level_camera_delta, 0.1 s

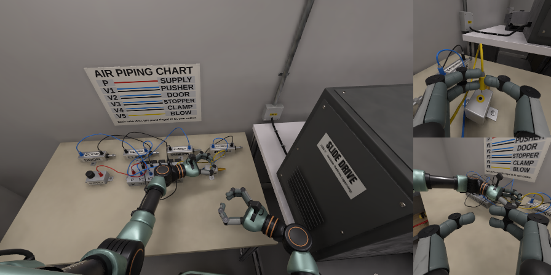R 58 599 245, -79 21 57, 58 0 81, 22, tips 0 -20 129, 12 19 130, -12 19 130. L 32 679 456, 87 21 44, 45 0 -89, 4, tips 0 11 128, 12 -8 130, -12 -10 130. Base. Camera 769, 0 75 66, 100 0 0

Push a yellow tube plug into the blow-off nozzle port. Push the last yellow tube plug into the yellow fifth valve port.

R500500500500500500501t500500500m500500501 L500505502500500500496t500485490i500513492m500514492 B500500500
